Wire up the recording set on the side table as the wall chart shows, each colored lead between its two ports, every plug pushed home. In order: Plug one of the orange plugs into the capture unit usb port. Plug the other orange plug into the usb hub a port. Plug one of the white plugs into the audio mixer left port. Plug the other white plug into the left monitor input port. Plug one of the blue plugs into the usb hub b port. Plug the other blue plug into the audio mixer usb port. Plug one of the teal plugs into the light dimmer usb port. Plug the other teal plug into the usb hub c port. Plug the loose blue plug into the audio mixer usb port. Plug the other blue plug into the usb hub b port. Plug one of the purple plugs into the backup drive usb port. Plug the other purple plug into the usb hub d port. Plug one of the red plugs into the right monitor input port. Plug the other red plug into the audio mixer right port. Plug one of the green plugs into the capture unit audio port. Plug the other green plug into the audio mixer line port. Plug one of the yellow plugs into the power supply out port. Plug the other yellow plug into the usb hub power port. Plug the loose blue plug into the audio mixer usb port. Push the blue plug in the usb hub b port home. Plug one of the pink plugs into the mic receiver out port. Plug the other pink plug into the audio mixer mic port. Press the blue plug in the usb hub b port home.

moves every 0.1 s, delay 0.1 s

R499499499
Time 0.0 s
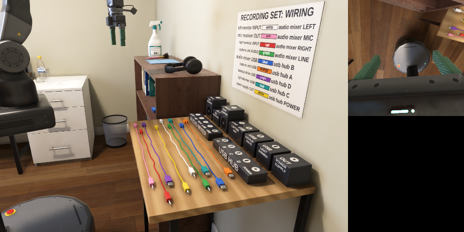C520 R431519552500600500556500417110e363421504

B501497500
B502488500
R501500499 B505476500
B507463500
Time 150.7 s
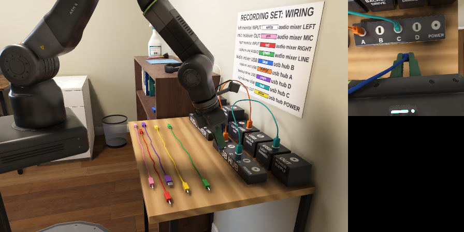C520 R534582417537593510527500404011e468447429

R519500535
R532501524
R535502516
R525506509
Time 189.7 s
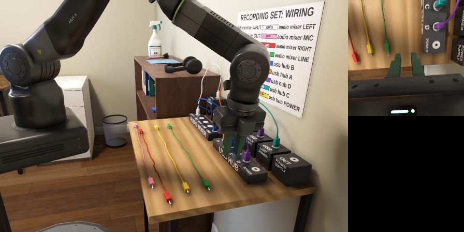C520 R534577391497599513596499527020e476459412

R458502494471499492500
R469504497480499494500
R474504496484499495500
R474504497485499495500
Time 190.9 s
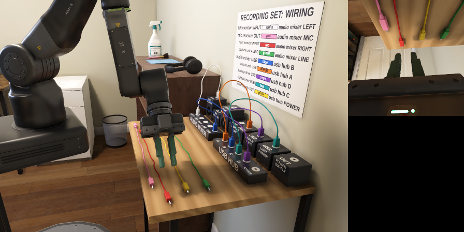C520 R496584386519577439596500529020e468448420

R496508500493499497500
R499504500
hold
hold
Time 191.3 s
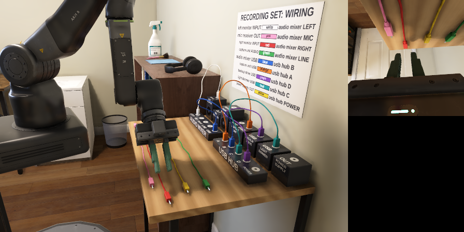C520 R494587386522571433595500530020e475455420

hold
R501505496
R502510491
R504517484
R505520480500501500500
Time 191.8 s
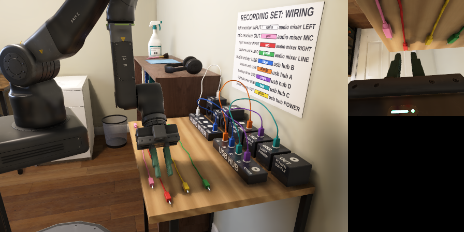C520 R495590383522571433595500530020e476458417

R504518482
R503513488
R501506494
hold
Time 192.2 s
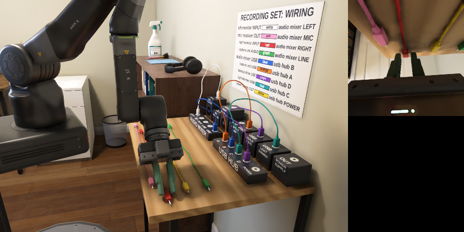C520 R497597376521571432596500529020e480465409

hold
R500499501500500500480
hold
hold
hold
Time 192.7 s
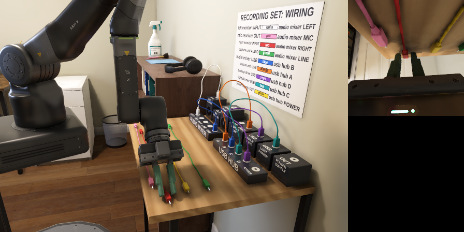C520 R497597376521571432596500530020e480465408

hold
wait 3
R499493500500501498500
R499484500501502497500
R498471502503503494500
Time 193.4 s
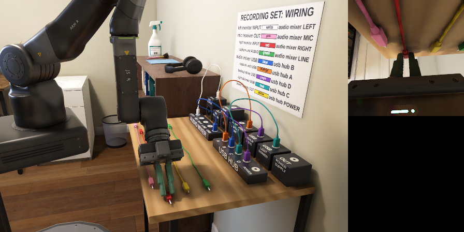C520 R497596376521571432596499529011e480465408

R499460506505506491500
R500456519508509487500
R501458535510512484500
R502464548511514482500
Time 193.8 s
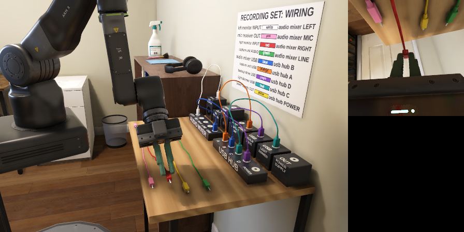C520 R497581380525572436597485520011e468449413

R503470555512515481500
R503472557513515480500
R502473558514515480500
R502473558515516481500
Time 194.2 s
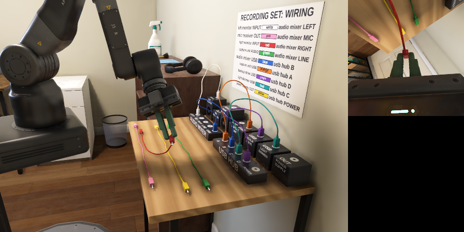C520 R498567402533575443590456494011e455436432

R502472558516516482500
R502472558516516483500
R503473558516515483500
R503473558516515483500
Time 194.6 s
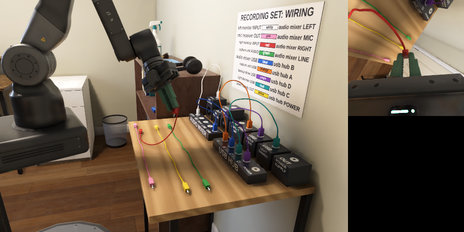C520 R500556427541577451570439463011e439428446

R503473557517516484500
R505473557518516485500
R509475557519516485500
R518480556520517484500
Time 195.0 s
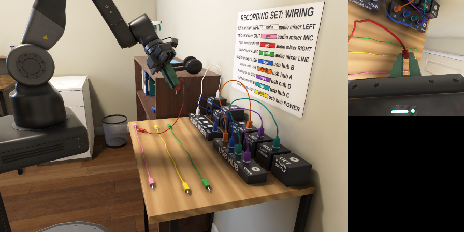C520 R501544452549577460542438434011e426424453

R529485552522518484500
R541494544522517485500
R550502535520515486500
R557509525518513488500
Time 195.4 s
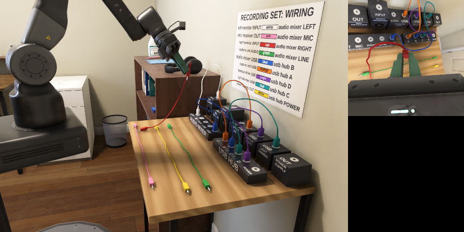C520 R513538474558576469509457410011e428426460

R560513517517512490500
R560516512516510491500
R559519511515509491500
R552526509513508492500
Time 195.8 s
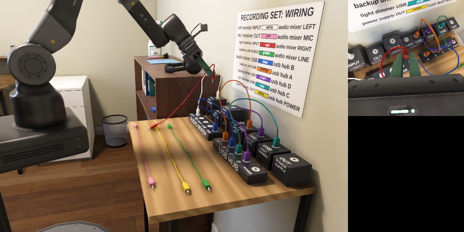C520 R538543483564573476486481403011e444436466

R543533506511507494500
R528539503508504496500
R515540501504502498500
R505532500
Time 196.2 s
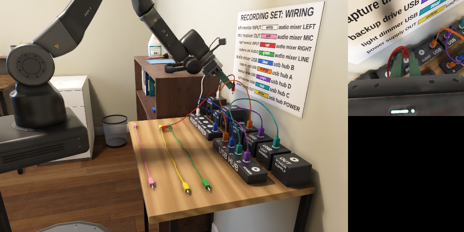C520 R557557486568571481475498403011e461449470

R500522499
R498511499
R499503499
hold
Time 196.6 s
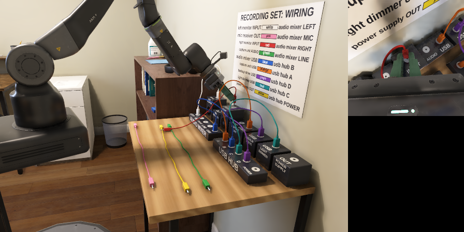C520 R558567487568571481474499403011e467455471

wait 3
R499500499
R499502498
R499503498
R499504499
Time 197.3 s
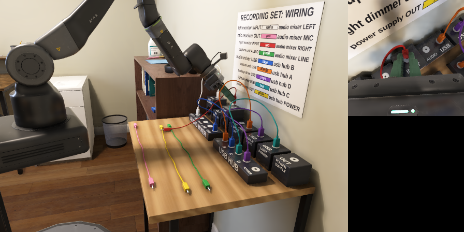C520 R558567486568571481474499403011e467456471

R499505500
R499505500
R499506499501500500500
R499507499
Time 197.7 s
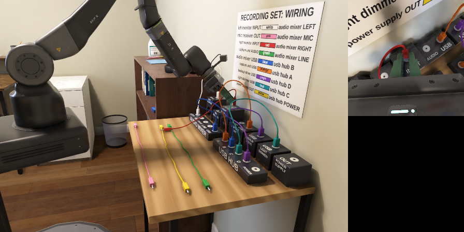C520 R558569486568571481474499403011e468457471

R499507499
R499508499
R499509499
R499510499
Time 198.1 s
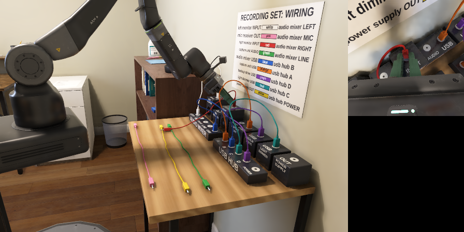C520 R558571486569570482474500403011e469458471

R499510499
R499512499
R500500500500500501500
hold
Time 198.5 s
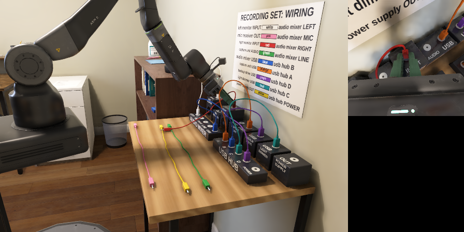C520 R558572486570569482474500403011e470459471

hold
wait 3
R499499500
hold
hold
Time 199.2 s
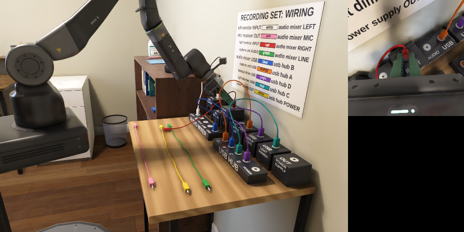C520 R558572486569570482474500403011e469458471

hold
R499499500500500500515
R499499500500500500512
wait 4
R498498499
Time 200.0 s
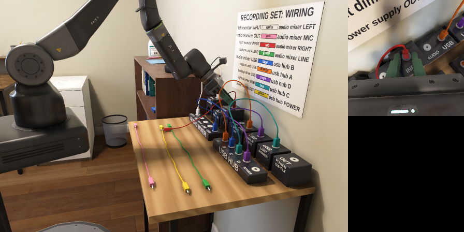C520 R558572486569570482474500403023e469458471

R493494500
R486487502500500501497
R474476505500499502500
R461470505499498504500
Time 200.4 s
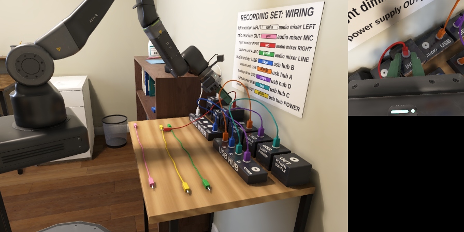C520 R554568487568571482474500403020e467456471

R448473500498496510500
R440482492497494516500
R436491486496492521500
R435499484496489525500
